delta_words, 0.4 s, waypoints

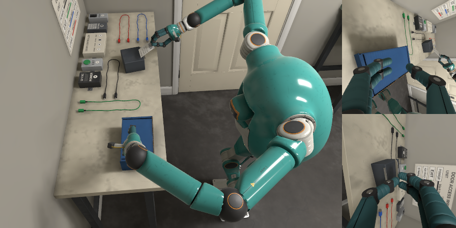R -78 891 1176, -87 43 -24, -42 -90 -11, 0, tips 0 -8 145, 12 6 146, -12 6 146. L -148 874 573, -24 66 72, 18 -69 70, 30, tips 0 24 146, 12 -23 147, -12 -23 147. Base. Camera 1047, 1 78 62, 100 -1 0

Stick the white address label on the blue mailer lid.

R left 4 up 1 near 68 cw 2t500507496i500495498m500494497 L right 0 open 1t500501500i500500500m500500500 B500500500
